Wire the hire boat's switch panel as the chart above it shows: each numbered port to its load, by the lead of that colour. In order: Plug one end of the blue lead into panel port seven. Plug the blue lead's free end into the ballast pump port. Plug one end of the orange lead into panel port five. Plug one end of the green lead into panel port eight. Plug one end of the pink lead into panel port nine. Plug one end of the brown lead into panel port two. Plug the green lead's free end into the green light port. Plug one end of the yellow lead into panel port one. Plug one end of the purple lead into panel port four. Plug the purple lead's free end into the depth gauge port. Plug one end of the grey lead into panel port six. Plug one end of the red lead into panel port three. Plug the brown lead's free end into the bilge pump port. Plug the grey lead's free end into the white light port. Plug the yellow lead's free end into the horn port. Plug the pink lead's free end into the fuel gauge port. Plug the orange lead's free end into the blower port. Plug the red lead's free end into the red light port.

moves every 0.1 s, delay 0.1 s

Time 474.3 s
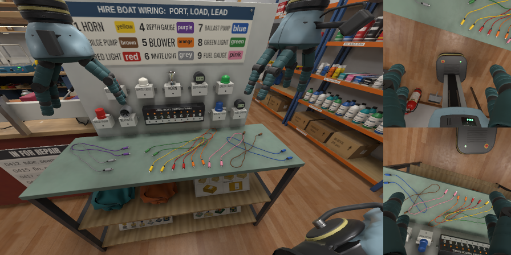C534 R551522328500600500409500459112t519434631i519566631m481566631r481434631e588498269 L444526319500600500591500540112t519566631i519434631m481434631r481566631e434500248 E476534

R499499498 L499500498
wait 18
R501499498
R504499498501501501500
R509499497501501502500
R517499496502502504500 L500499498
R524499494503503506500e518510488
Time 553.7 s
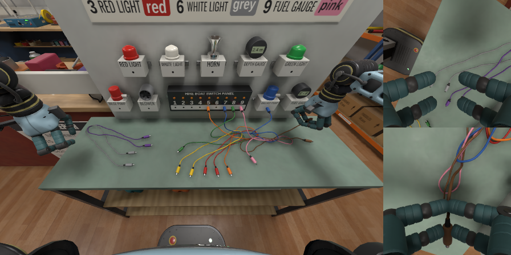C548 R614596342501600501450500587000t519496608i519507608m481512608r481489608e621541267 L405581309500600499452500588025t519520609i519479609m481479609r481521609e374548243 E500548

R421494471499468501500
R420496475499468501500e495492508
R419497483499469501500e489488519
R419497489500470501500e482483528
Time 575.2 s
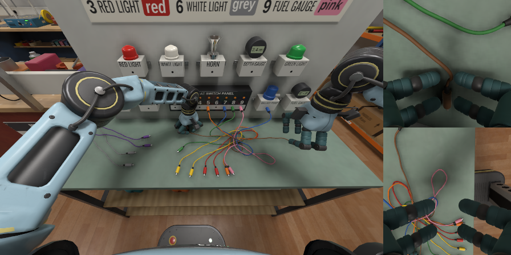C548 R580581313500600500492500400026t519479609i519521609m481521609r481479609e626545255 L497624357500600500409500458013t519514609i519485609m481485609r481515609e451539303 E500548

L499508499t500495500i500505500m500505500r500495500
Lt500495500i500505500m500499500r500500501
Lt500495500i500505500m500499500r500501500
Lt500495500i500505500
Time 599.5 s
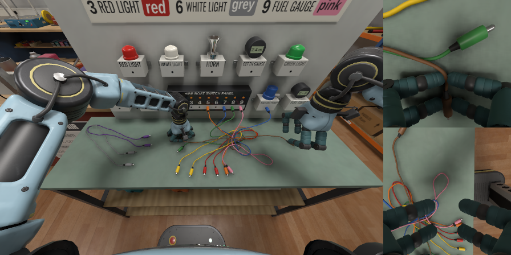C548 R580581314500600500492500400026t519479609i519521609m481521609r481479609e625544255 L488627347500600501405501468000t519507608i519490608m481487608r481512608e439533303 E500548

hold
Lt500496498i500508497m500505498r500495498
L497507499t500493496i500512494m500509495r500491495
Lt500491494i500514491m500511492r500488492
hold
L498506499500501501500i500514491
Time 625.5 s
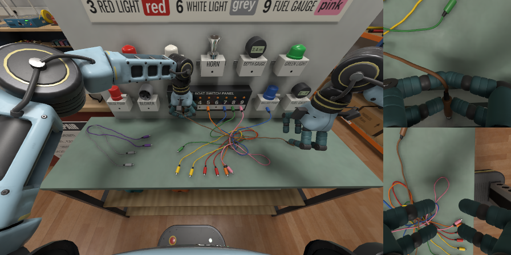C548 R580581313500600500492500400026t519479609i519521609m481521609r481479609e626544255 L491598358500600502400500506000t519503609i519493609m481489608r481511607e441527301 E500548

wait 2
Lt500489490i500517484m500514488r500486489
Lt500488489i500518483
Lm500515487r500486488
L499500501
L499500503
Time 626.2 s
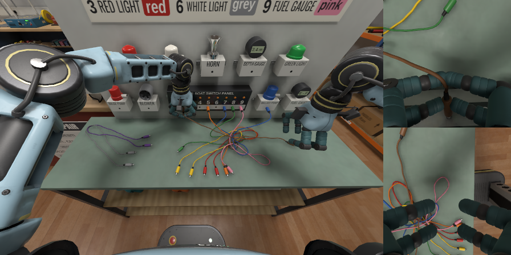C548 R580581313500600500492500400026t519479609i519521609m481521609r481479609e626545255 L491598358500600502400500506000t519503609i519493609m481489607r481511607e441527301 E500548

L499500504
L499500504
L498500504
hold
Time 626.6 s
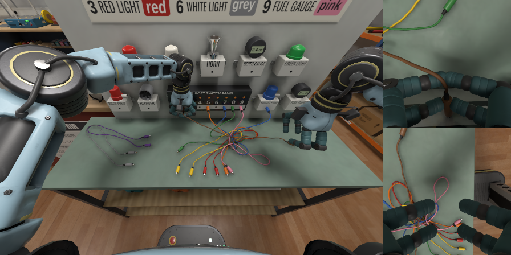C548 R580581313500600500492500400026t519479609i519521609m481521609r481479609e626545255 L491598359500600502400500506000t519503609i519493609m481489607r481511607e441528301 E500548

hold
hold
L499500505t500488489i500519483r500485488
L499500506i500519482m500516486r500485487
L499501509
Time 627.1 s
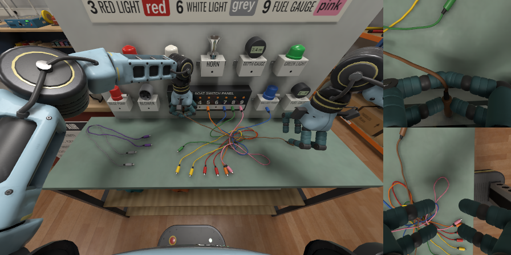C548 R580581314500600500492500400026t519479609i519521609m481521609r481479609e626545256 L491598359500600502400500506000t519503609i519494609m481489607r481511607e442528302 E500548

L498501510
hold
hold
L499501502
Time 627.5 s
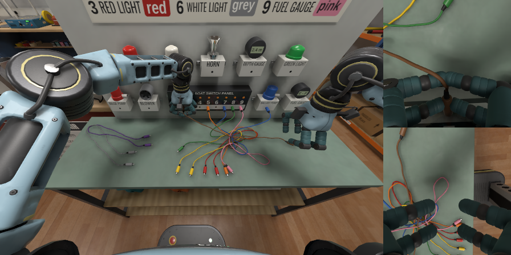C548 R581581314500600500492500400026t519479609i519521609m481521609r481479609e626545256 L491598361500600503400500506000t519503609i519494609m481490607r481511607e443530303 E500548

L499500499
L499500496
L499500495
L499499495
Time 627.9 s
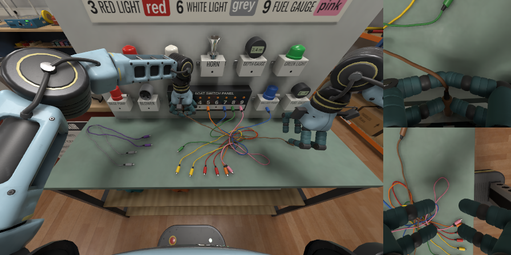C548 R581581314500600500492500400026t519479609i519521609m481521609r481479609e626544255 L491598360500600503400500506000t519503609i519494609m481490607r481511607e442529302 E500548

L499499495
hold
hold
hold
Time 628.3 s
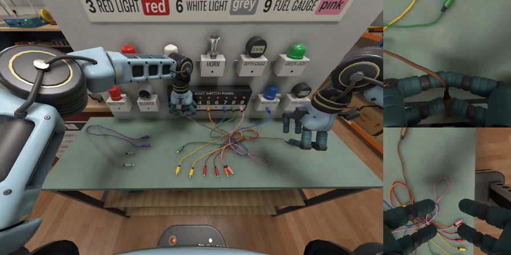C548 R580581313500600500492500400026t519479609i519521609m481521609r481479609e626544254 L491598359500600502400500506000t519503609i519494609m481490607r481511607e441528300 E500548

Lt500490491i500516485m500513489r500487490
Lt500503497i500504494m500503496r500497497
L499500497t500514500i500487500m500489502r500510502
Lt500522501i500480501m500485503r500515503
Li500478502m500484504r500516504
Li500483501r500510502
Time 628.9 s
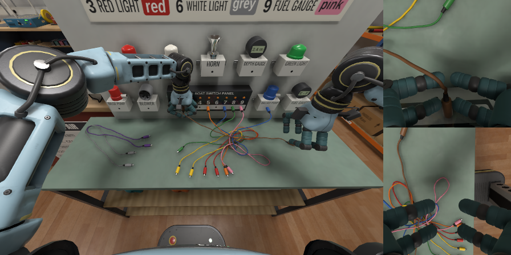C548 R580581313500600500492500400026t519479609i519521609m481521609r481479609e626545254 L491598359500600502400500506013t519515609i519486609m481483608r481517608e441528301 E500548

Lt500504501i500494501m500496501r500504501
Li500499500
Li500499500
Li500501500
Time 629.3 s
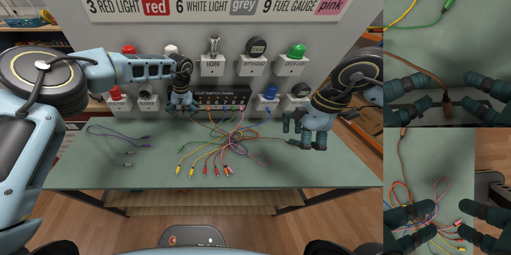C548 R580581313500600500492500400026t519479609i519521609m481521609r481479609e626545255 L491598359500600502400500506036t519526610i519474610m481474611r481526610e441528301 E500548

L499499499i500501500
Li500500501
Li500499500
Li500499500
L499499499500499500500
L499499498501498500500
L500499498501497500500
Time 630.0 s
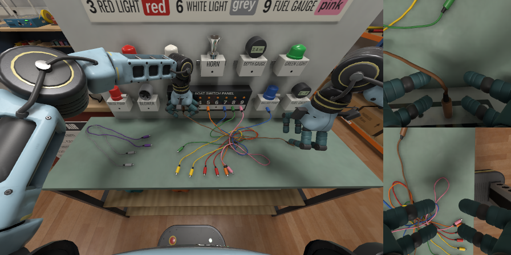C548 R580581313500600500492500400026t519479609i519521609m481521609r481479609e626545255 L491598359500600502400500506036t519526610i519474610m481474611r481526610e441528301 E500548

L500499498501497500500
L499499498501498500500
L499498498501498500500
L499498498501498500500
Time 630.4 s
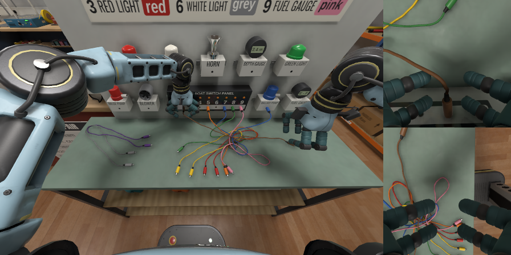C548 R580581313500600500492500400026t519479609i519521609m481521609r481479609e626545255 L491598359500600503400500503036t519526610i519474610m481474611r481526610e441527301 E500548

hold
hold
hold
L500495499
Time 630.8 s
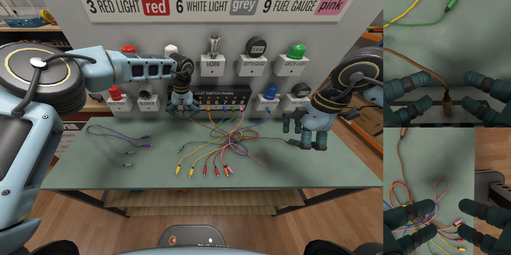C548 R580581313500600500492500400026t519479609i519521609m481521609r481479609e626545255 L491598359499600504400499501036t519526610i519474610m481474611r481526610e441527300 E500548

R497499499500499500500 L500490498
R488501501500496500500 L500482492500501499500e499489496
R476502505500493500500 L499476483499503499500
R455505510500487500500 L494474466498507499500
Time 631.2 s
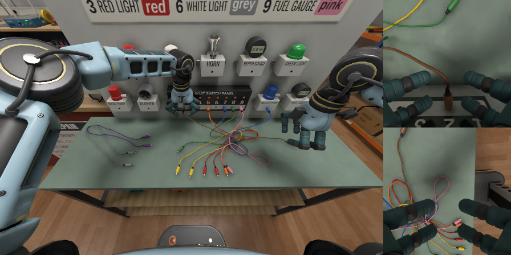C548 R579581314500600500494500400026t519479609i519521609m481521609r481479609e625544255 L491594358500600504400500502036t519526610i519474610m481474611r481526610e441525300 E500548

R438506514500482500500e478481547 L486474451497512500500
R424508517501478500500 L471478444497516500500
R419508518501476501500 L455483445497519500500
R417509518501475501500 L438489453497521500500
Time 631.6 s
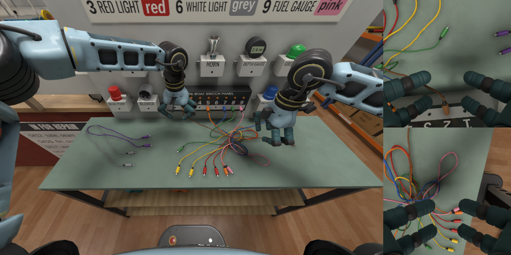C548 R558584319501600499515499401026t519479609i519521609m481521609r481479609e619539269 L486586343501600502401500515036t519526610i519474610m481474611r481526610e430516294 E500548

R416510519500475501500 L426493460498522500500
R416510519501475501500e438492552 L418495466498523501500
R415510518501475501500e433495546 L415496469498524501500e428524457
R416509518501475502500e429498539 L414496471498524501500e431537454
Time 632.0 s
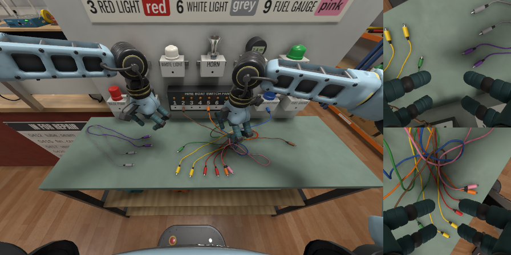C548 R531587326501600499543498410026t519479609i519521609m481521609r481479609e601535289 L462583329501600501408501540036t519526610i519474610m481474611r481526610e407514281 E500548

R417510517501476502500 L414496473499524501500e437547452
R421514517501477502500 L415496473499524501500
R430522514502479502500 L419497473499523502500
R450538510502485502500 L433497477499519502500
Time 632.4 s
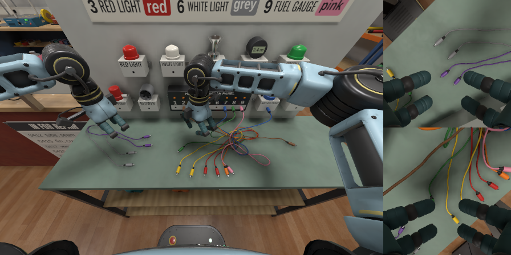C548 R503591332501600499567498425026t519479609i519521609m481521609r481479609e577535302 L433582320502600501423501564036t519526610i519474610m481474611r481526610e384528264 E500548

R470555506502491501500 L451498482499514502500
R488567503501496501500 L473498489499508502500
R497569501 L489499495499504502500
R501555500
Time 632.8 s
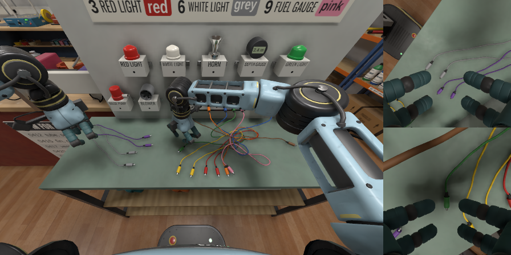C548 R493607334501600499574499433026t519479609i519521609m481521609r481479609e563543305 L418582315502600501434501575036t519526610i519474610m481474611r481526610e377540252 E500548

R501538499
R501520499
hold
L501499498
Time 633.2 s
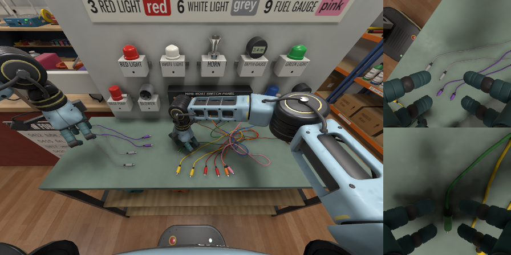C548 R492622334500600499574499433026t519479609i519521609m481521609r481479609e561551306 L417582315501600500435501576036t519526610i519474610m481474611r481526610e376540251 E500548

hold
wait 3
R502499499 L502499499
R503499499
hold
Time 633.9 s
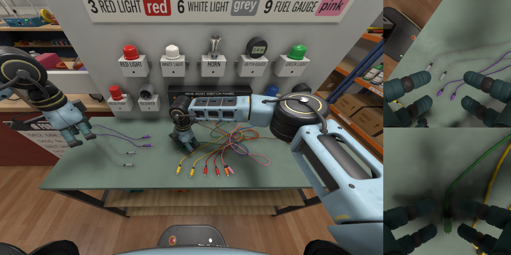C548 R493623334500600500574500433026t519479609i519521609m481521609r481479609e562551306 L417582315501600500435501576036t519526610i519474610m481474611r481526610e376540251 E500548

hold
hold
R501505499t500505500i500495500m500495500r500505500
R501510499
R501514500t500505500i500495500m500495500r500505500
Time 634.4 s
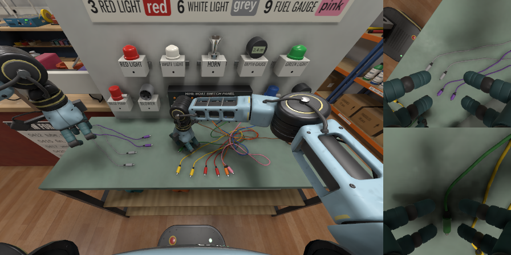C548 R493623334500600500574500433024t519480609i519520609m481520609r481480609e562551306 L417582315501600500435501576036t519526610i519474610m481474611r481526610e377540251 E500548

R501513500t500505500i500495500m500495500r500505500
R501509500t500505500i500495500m500495500r500505500
Rt500505500i500495500m500495500r500505500
Rt500504500i500495500m500498500r500502500
